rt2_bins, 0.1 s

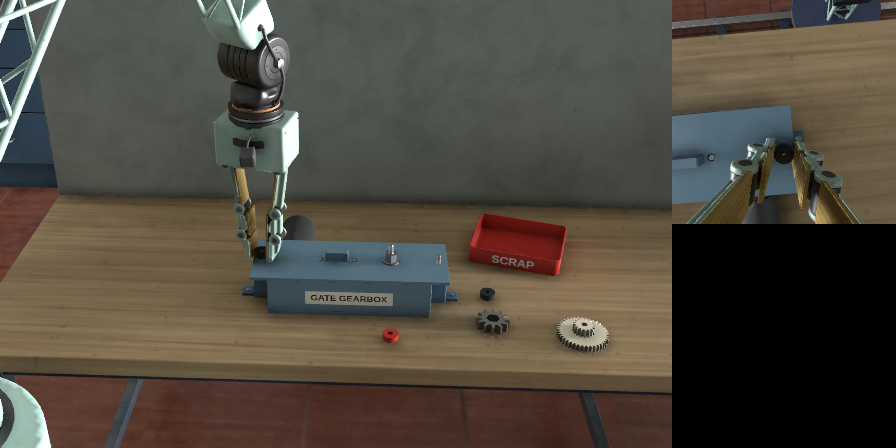R 550 -342 102, 0 0 -100, 23 97 0, 25. Base. Camera -731 -521 884, 87 3 -50, 4 -100 1

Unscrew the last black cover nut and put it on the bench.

0 128 128 128 129 128 159 232 128 128 128
